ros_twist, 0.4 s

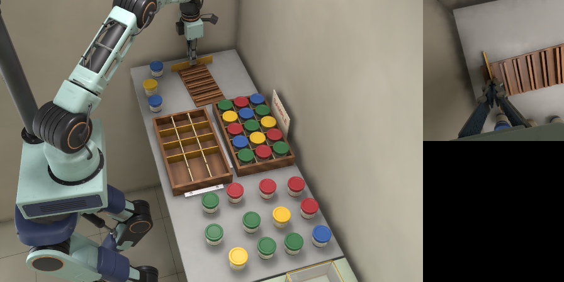R 424 512 43, 0 0 -100, 20 -98 0, 2. Base. Camera 255 -836 1130, 12 65 -75, 98 -18 0

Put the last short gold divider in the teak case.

twist: {linear: {x: -0.001, y: -0.002, z: 0.083}, angular: {x: 0.00, y: 0.00, z: 0.00}}
gripper: {position: 0.000}
cmd_vel: {linear: {x: 0.000, y: 0.000}, angular: {z: 0.000}}
